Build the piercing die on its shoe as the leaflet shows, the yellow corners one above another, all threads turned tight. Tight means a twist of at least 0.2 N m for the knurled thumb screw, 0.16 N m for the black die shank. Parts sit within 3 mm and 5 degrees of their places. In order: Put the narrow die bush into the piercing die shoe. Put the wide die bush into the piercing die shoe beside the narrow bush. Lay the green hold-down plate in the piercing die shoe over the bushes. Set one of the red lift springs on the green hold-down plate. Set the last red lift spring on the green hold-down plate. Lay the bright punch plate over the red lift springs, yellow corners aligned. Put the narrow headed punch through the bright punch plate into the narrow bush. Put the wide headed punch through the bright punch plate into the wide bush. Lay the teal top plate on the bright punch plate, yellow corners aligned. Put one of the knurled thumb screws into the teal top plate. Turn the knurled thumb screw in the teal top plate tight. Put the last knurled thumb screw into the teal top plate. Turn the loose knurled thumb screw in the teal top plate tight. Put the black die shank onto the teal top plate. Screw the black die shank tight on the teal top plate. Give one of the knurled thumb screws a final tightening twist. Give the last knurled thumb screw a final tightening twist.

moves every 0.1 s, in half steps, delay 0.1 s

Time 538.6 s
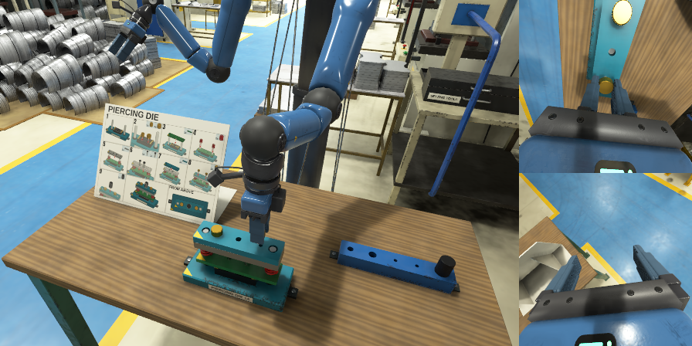C535 R374577539442569457440500580094e464593555 L506622365500600500530500595024e544578434

hold
L502500501
L506504499
L506506499
L504508501
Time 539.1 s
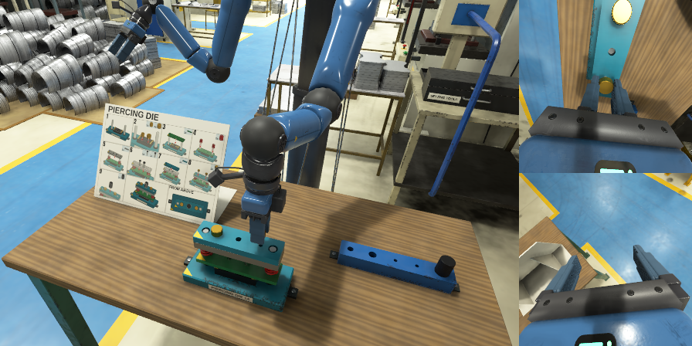C535 R374578539442569457440500580094e464593555 L506623365500600500530500595024e544578434

L503508499
L500508500
L500508500
L500510500
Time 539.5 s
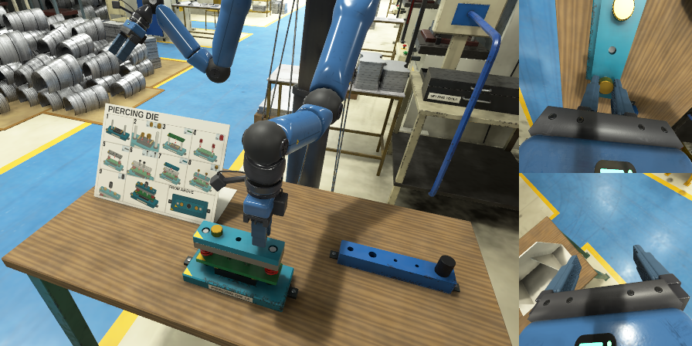C535 R374578539442569457440500580094e464593555 L506625365500600500530500595024e544578434

L500510500
L500508500
L500508500
L500508500
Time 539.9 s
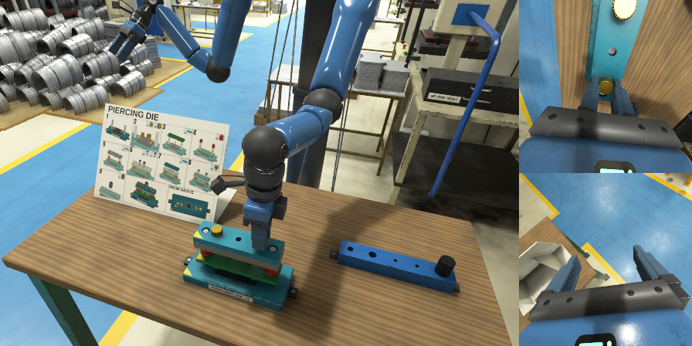C535 R374578539442569457440500580094e464593555 L506627365500600500530500595024e544579435

L500506500
L500504500499500502500
hold
hold
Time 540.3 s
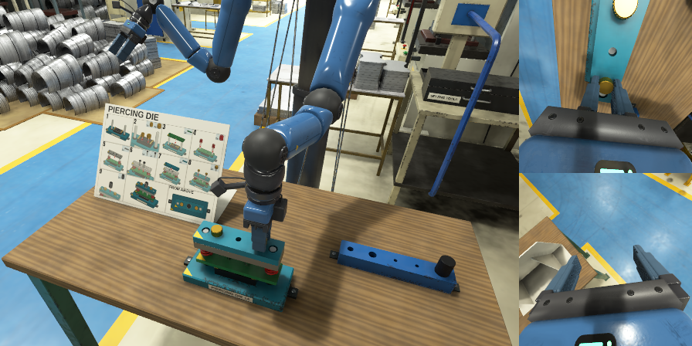C535 R374578540442569457440500580094e464593555 L507628365500600500530500595024e544579435

L500504500499546502500
L500504500499592502500
L500504500500608500500
L500504500500610500500
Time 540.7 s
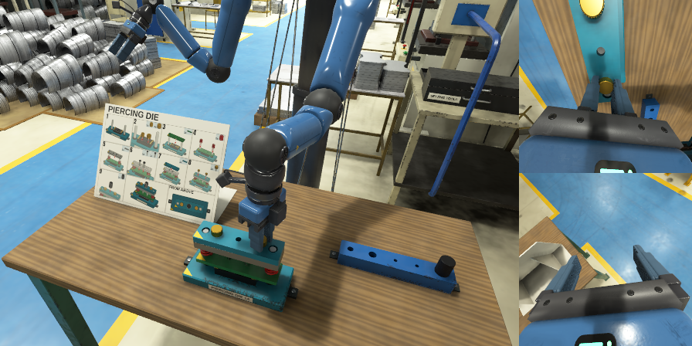C535 R374578540442569457440500580094e464593555 L506628365500600500576500565024e544579435

L499504502500610500500
L501504503500610500500
L502504501500610500500
L502504501500608500500
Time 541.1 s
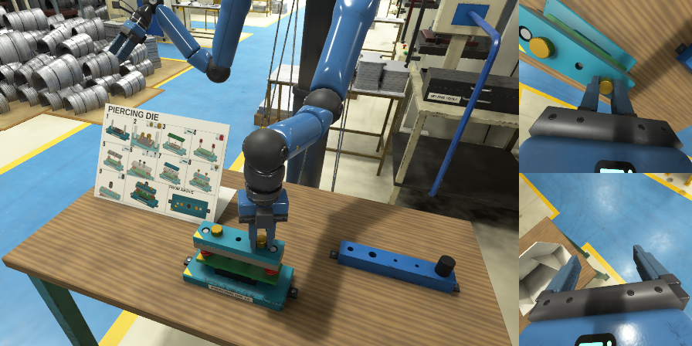C535 R374578539442569457440500580094e464593555 L506628365500600499599500488024e544579435

L502504501500608500500
L502504501500610500500
L502504501500610500500
L503504502500610500500
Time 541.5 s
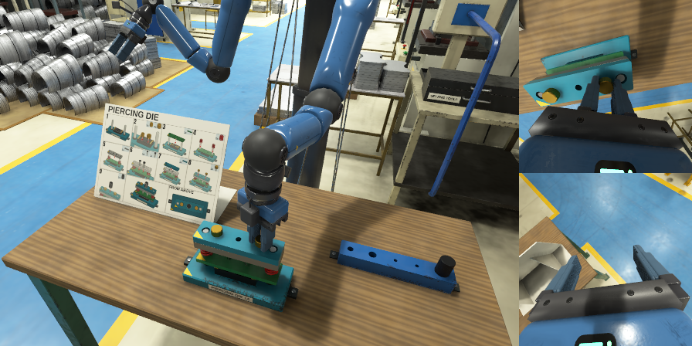C535 R374578540442569457440500580094e464593555 L506628365500600500558500418024e544579435

L504504501500610500500
L504504501500610500500
L503504499498610499500
L503504499498610499500
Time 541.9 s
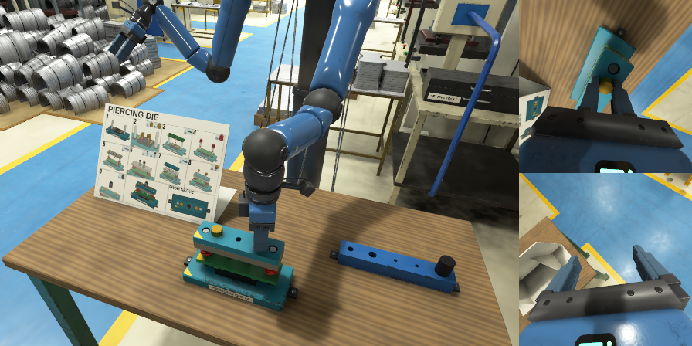C535 R374578540442569457440500580094e464593555 L506628365500600500478500402024e544579435

L504504498500610500500
L504504498500608500500
L504504498498610499500
L504504498498610499500
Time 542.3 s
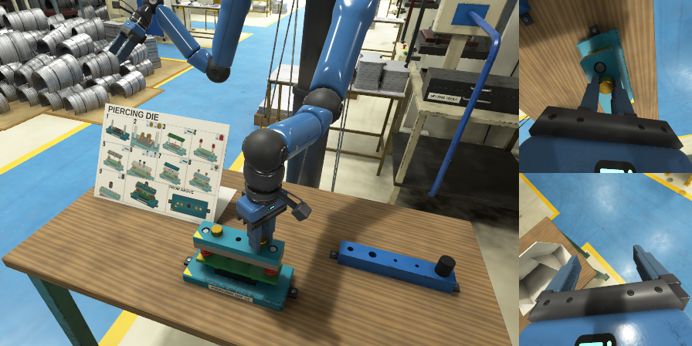C535 R374578540442569457440500580094e464593555 L506628365500600500413500451024e544579435

L502504497500610500500
L502504497500602500510
L502504497497562501500
L502504497500522500500
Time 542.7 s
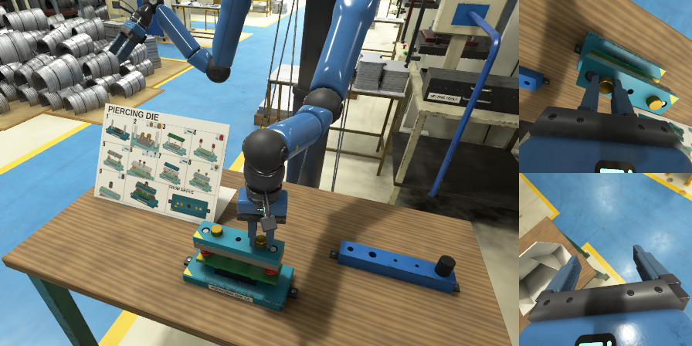C535 R374578540442569457440500580094e464593555 L506628365500600500401500516024e545579435

L502504497500504500500
hold
hold
L500498500500492500500
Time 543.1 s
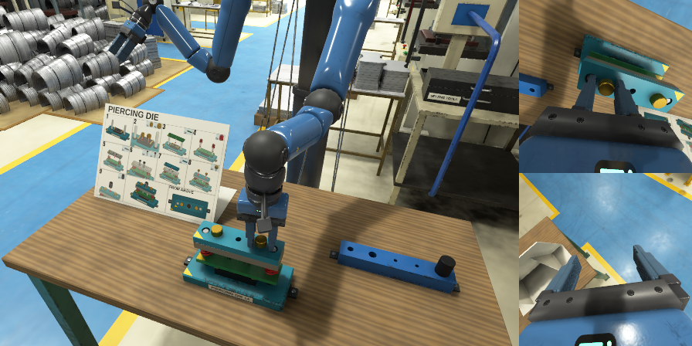C535 R374578539442569457440500580094e464593555 L507629365500600500402500518034e545579435

L499498502500452500500
L499498502500406500500
L500498500500388500500
L500500500500386500500
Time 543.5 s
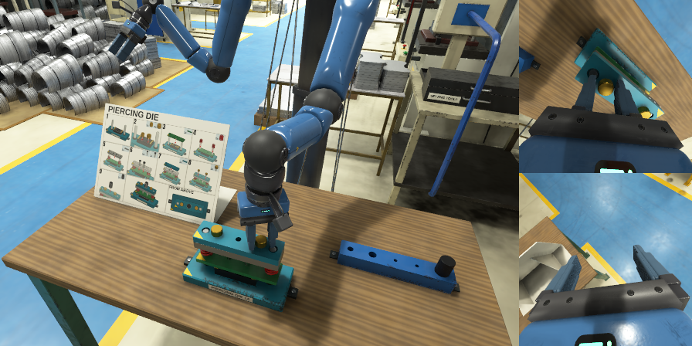C535 R374578540442569457440500580094e464593555 L506628365500600500408500460034e545579435

L500500500500384500500
L502500501500384500500
L502500501500384500500
L500500500500384500500
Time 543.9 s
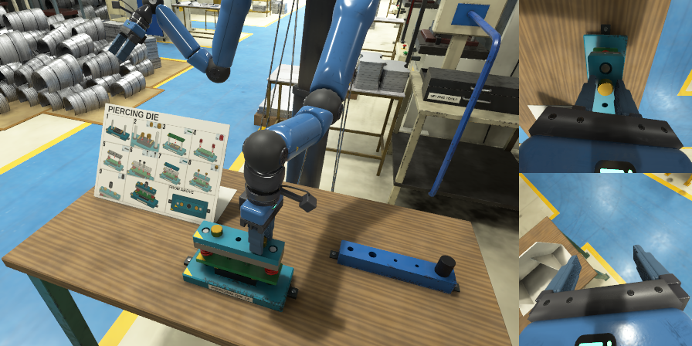C535 R374578539442569457440500580094e464593555 L507629365500600500474500404034e545579435

L500500500500384500500
L500498500500384500500
L500498500500384500500
L500500500499384502500
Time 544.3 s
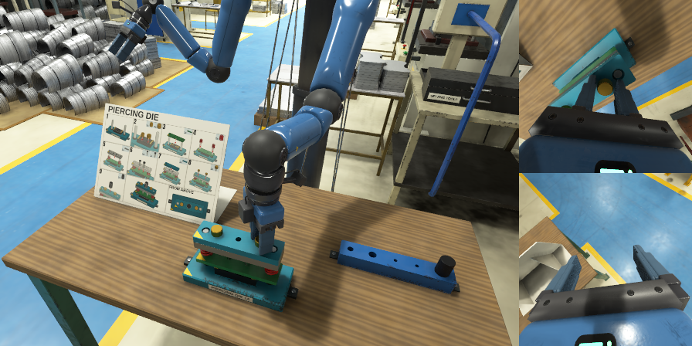C535 R374578539442569457440500580094e464593555 L506628365500600500559499419034e544579435

L502500501499384502500
L502500501502384501500
L500500500502384501500
L500500500500384500500
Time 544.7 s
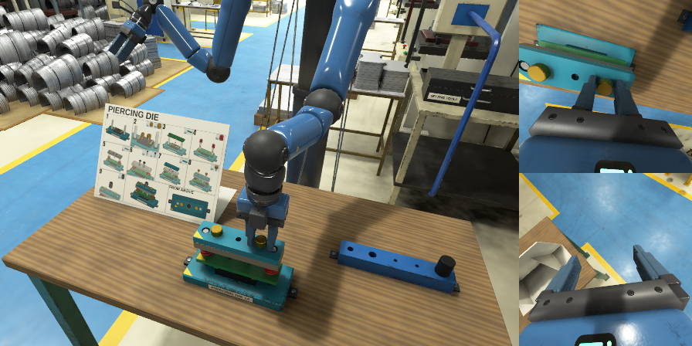C535 R374578539442569457440500580094e464593555 L507629365500600500600500495034e545579435

L500498500500384500500
L500498500500384500500
L500500500500384500500
L500500500500384500500
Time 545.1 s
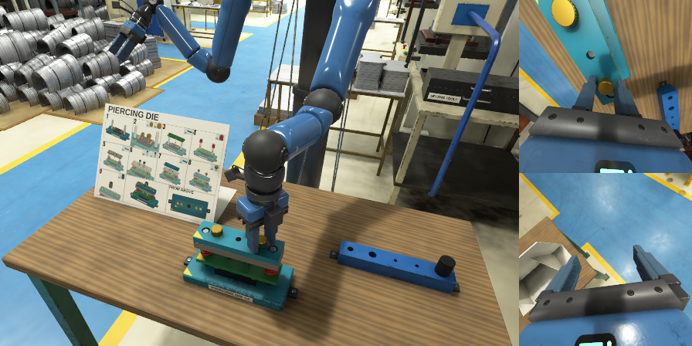C535 R374578539442569457440500580094e464593555 L506629365500600500566500575034e545579435

L500500500499384502500
L500500500499384502500
L500500500500384500500
L500498500500392500465
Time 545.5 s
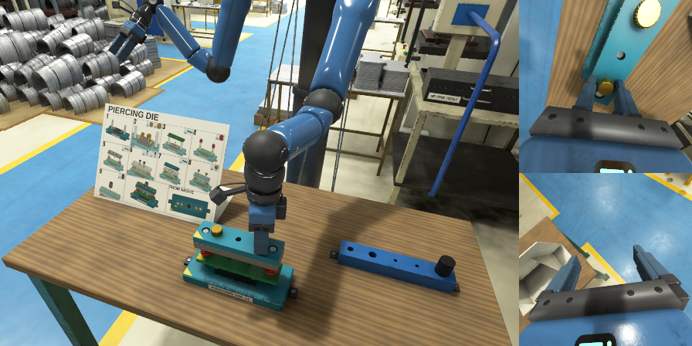C535 R374578539442569457440500580094e464593555 L506629365500600500483500599034e545579435

L500498500500434500500
L500500500500478500500
hold
hold
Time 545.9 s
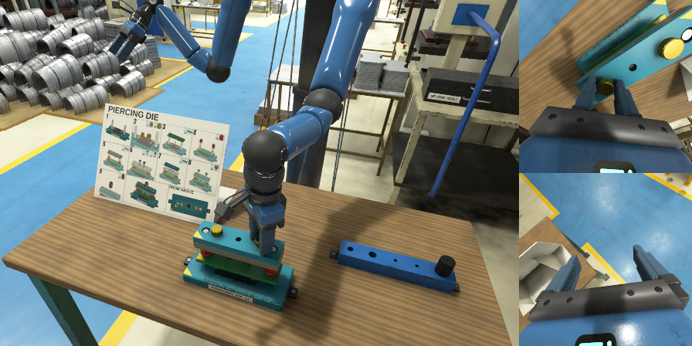C535 R374578539442569457440500580094e464593555 L506629365500600500455500589026e544579435

hold
L503498499500508500500
L503498499500550500500
L503500499500594500500
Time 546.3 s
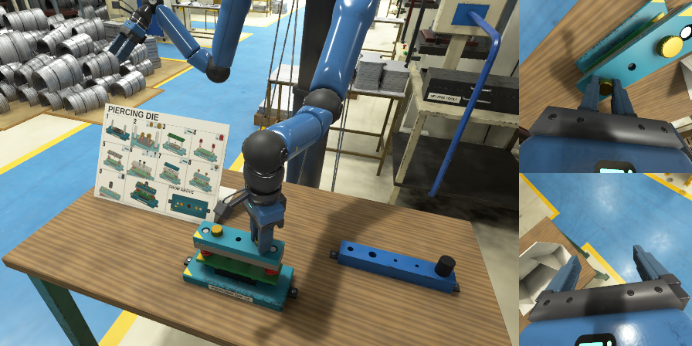C535 R374578539442569457440500580094e464593555 L506629365500600500471500596024e545579435

L500500500500612500500
L503500499500616500500
L503500499500616500500
L503500499500616500500
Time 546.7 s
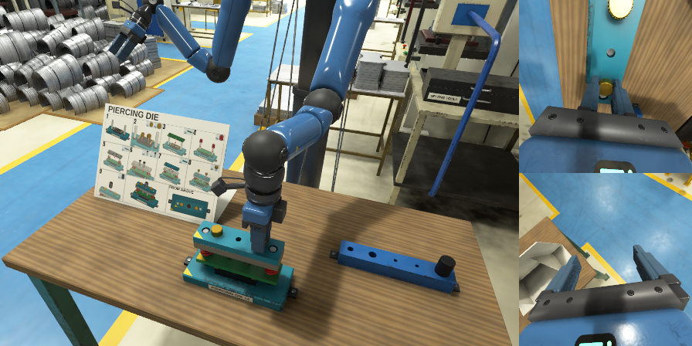C535 R374578540442569457440500580094e464593555 L506629365500600500554500584024e545579435

L503500499500616500500
L503500499500616500500
L503500499500616500500
L503500499500616500500
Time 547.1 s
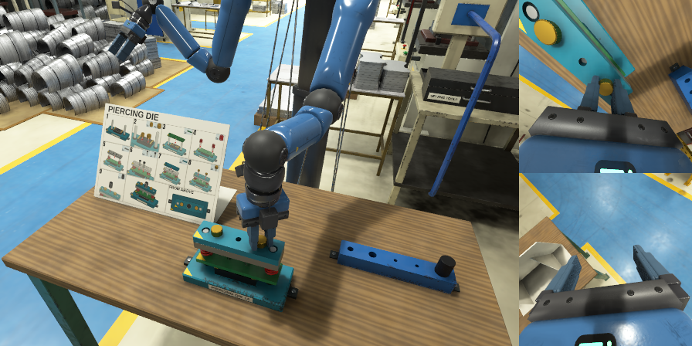C535 R374578539442569457440500580094e464593555 L506629365500600500599500510024e545579435

L501500498500616500500
L501500498500616500500
L501500498500618500500
L501500498500616500500
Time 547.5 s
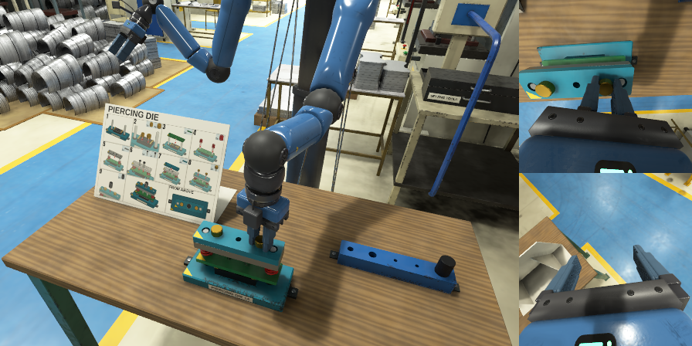C535 R374578540442569457440500580094e464593555 L506629365500600500570500428024e545579435

L501500498500616500500
L501500498500616500500
L501500498499616502500
L501500498499616502500
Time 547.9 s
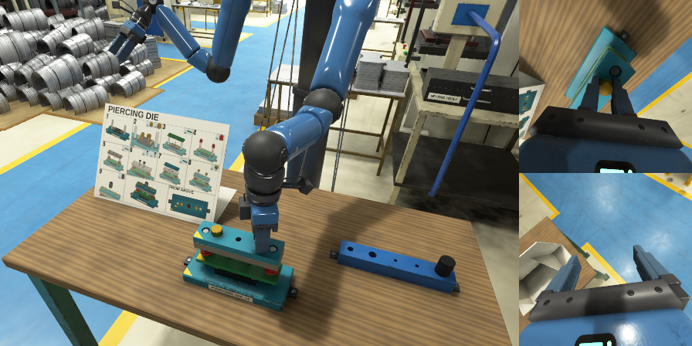C535 R374578539442569457440500580094e464593555 L506629365500600500488500401024e545579435

L501500498498616499500
L501500498498616499500
L501500498500616500500
L501500498500616500500
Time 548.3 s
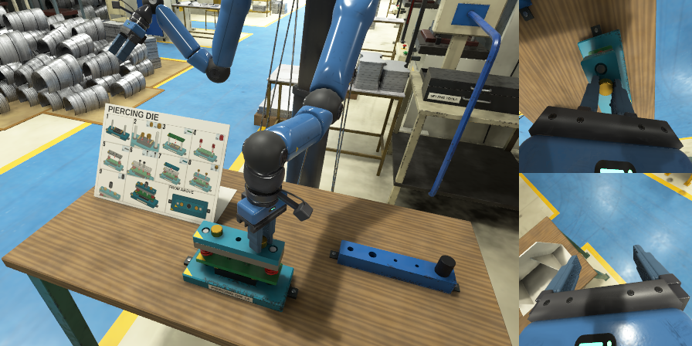C535 R374578540442569457440500580094e464593555 L506629365500600500415500447024e544579435

L501500498499616502500
L501500498499608502500
L501500498500566500500
L501498498500522500500
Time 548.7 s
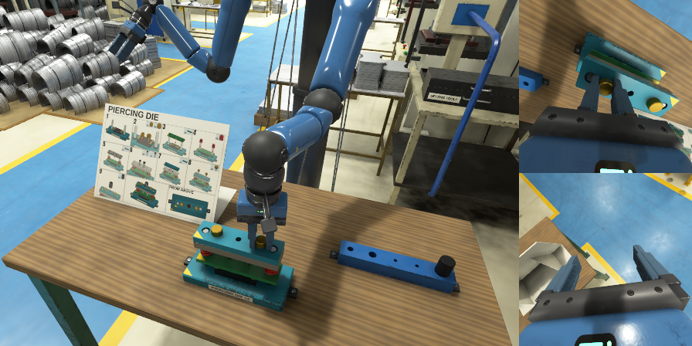C535 R374578540442569457440500580094e464593555 L506629365500600500401500517024e544579435

L501498498499504502500
hold
hold
L503498499500498500510
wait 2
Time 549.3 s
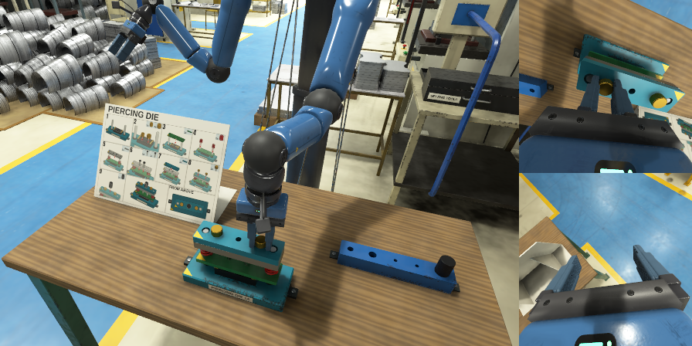C535 R374578539442569457440500580094e464593555 L506629365500600500402500519024e545579435

hold
L500500500
hold
L499500502500492500500
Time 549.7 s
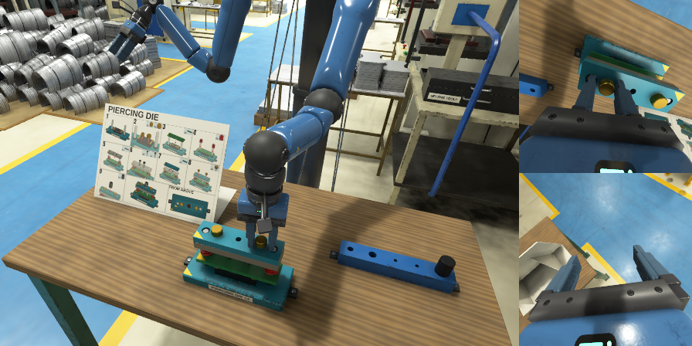C535 R374577539442569457440500580094e464593555 L507629365500600500402500518034e545579435

L499500502500450500500
L500500500500406500500
L500498500500388500500
L502498501500386500500
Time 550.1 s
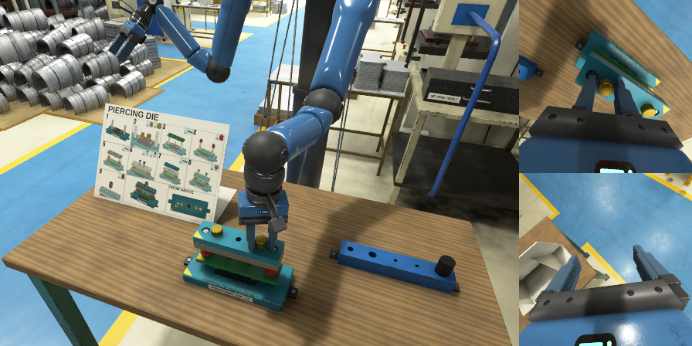C535 R374578539442569457440500580094e464593555 L506629365500600500404500470034e545579435

L502500501500384500500
L500500500500384500500
L500500500500384500500
L500500500500384500500
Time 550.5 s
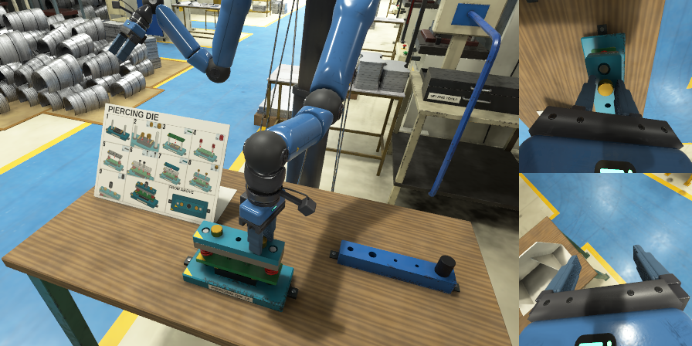C535 R374578539442569457440500580094e464593555 L507629365500600500463500407034e545579435

L500500500500384500500
L500498500500384500500
L500498500500384500500
L500500500500384500500
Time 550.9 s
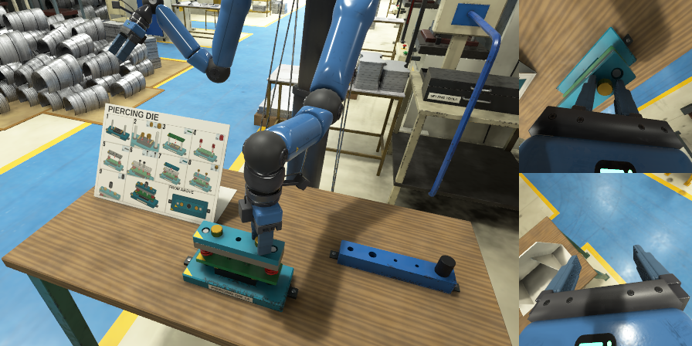C535 R374578539442569457440500580094e464593555 L506629365500600500549500413034e545579435

L502500501500384500500
L500498500500384500500
L500500500499384502500
L500500500499384502500
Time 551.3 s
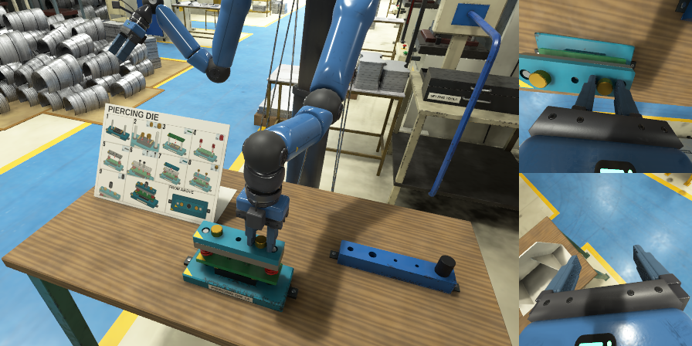C535 R374578539442569457440500580094e464593555 L506629365500600500599500484034e545579435

L502500501502384501500
L500498500502384501500
L500500500500384500500
L500500500500384500500
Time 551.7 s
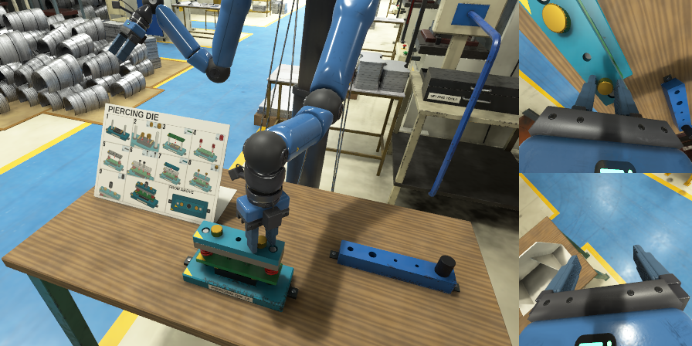C535 R374578539442569457440500580094e464593555 L506629365500600500574500567034e545579435

L499500502500384500500
L500498500500384500500
L500498500500386500500
L500500500499392502465
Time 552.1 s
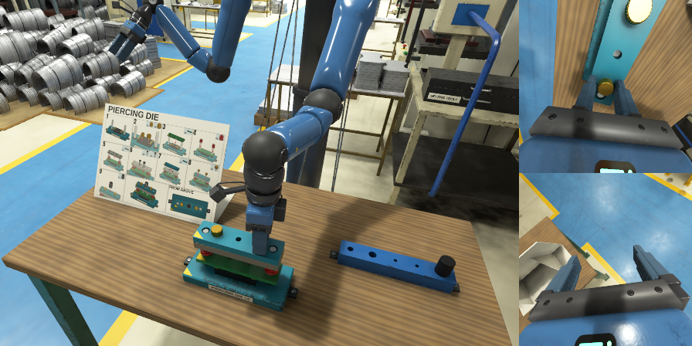C535 R374578539442569457440500580094e464593555 L506629365500600500494500600034e544579435

L502500501500434500500
L502500501500478500500
hold
L501498498500508500500
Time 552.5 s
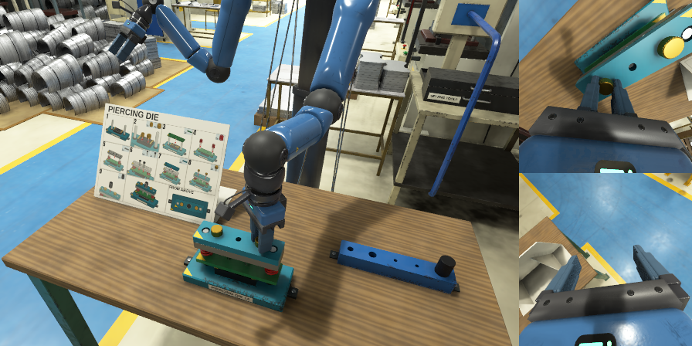C535 R374578539442569457440500580094e464593555 L506629365500600500455500589024e545579435

L501498498500550500500
L500498500500594500500
L500498500500614500500
L500498500500616500500
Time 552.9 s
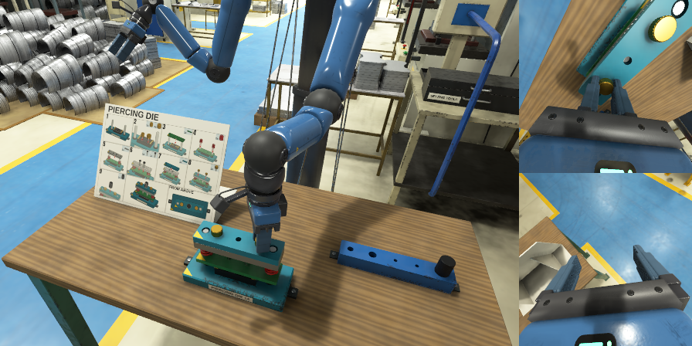C535 R374578539442569457440500580094e464593555 L506629365500600500502500600024e545579435

L500498500500616500500
L500500500500616500500
L500500500500616500500
L500500500500614500500
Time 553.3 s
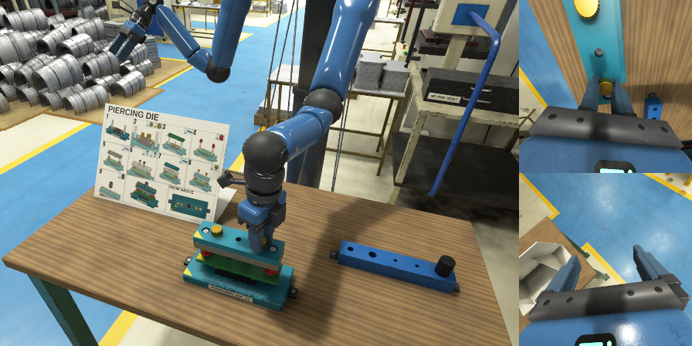C535 R374578539442569457440500580094e464593555 L506629365500600500579500561024e545579435

L502498501500616500500
L502498501500616500500
L502498501500616500500
L502498501500616500500
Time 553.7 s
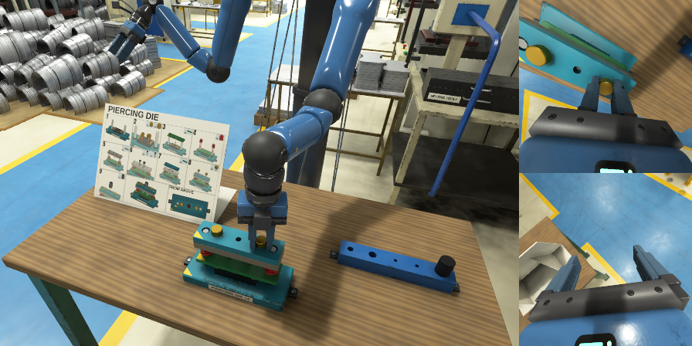C535 R374578539442570457440500580094e464593555 L506629365500600500597500477024e545579435

L502498501500616500500
L502498501500616500500
L503498499500616500500
L503498499500616500500
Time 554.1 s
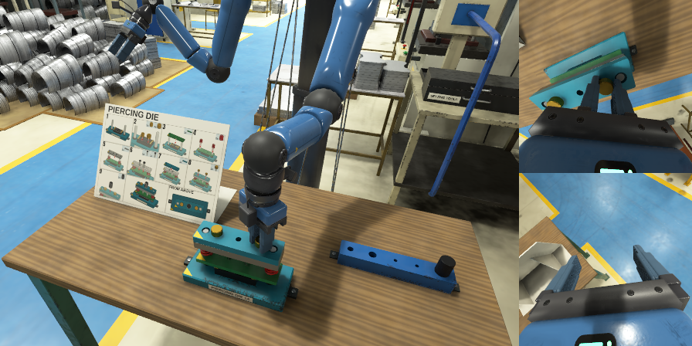C535 R374578539442569457440500580094e464593555 L506629365500600500543500410024e544579435

L503498499500616500500
L503498499500616500500
L503498499500616500500
L503498499500616500500
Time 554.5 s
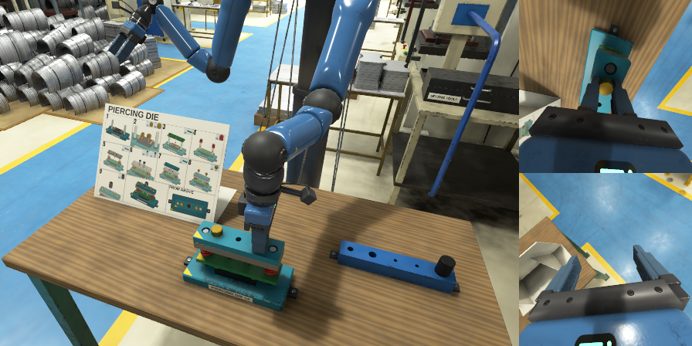C535 R374578539442569457440500580094e464593555 L506629365500600500456500410024e545579435

L503498499500616500500
L503498499500616500500
L502498497500616500500
L502498497500608500511
